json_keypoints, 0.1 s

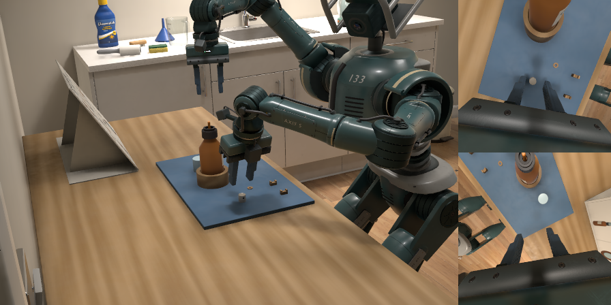R 472 -111 224, 1 1 -100, 96 -26 0, 48. L 493 156 74, 4 -31 -95, -99 -14 0, 36. Base. Camera 914 1302 613, -30 -88 -36, -94 35 -6
{"right": {"points": [471.1, -112.1, 344.0, 439.1, -102.2, 223.9, 504.4, -120.1, 224.1]}, "left": {"points": [488.0, 193.7, 187.5, 465.3, 152.6, 73.6, 520.8, 160.3, 73.5]}, "base": [0.0, 0.0, 0.000]}

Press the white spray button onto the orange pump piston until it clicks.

{"right": {"points": [459.2, -146.2, 345.2, 426.7, -136.7, 225.2, 492.0, -154.6, 225.2]}, "left": {"points": [491.0, 190.5, 183.6, 466.1, 160.4, 66.8, 521.7, 166.8, 66.7]}, "base": [-0.1, 0.0, 0.000]}
